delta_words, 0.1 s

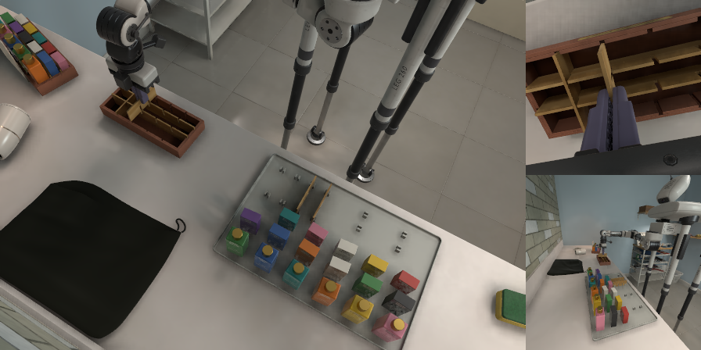R -259 818 640, 1 100 0, 85 0 -52, 2. Base. Camera 901, 5 89 46, 100 -5 0

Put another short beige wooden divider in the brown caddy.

R down 9 tipaway 0 close 2 B500500500
